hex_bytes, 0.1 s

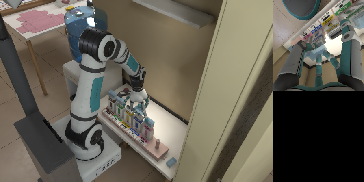R 38 972 905, 6 100 -5, 71 0 70, 28, tips 0 -21 147, 89 -29 145, 12 18 146, -12 19 147, -95 -31 143. Base. Camera 1185, 2 68 74, 100 -3 0

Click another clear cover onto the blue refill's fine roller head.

800800800800800800EAD800800800800800800800800800800800800800800800800800800
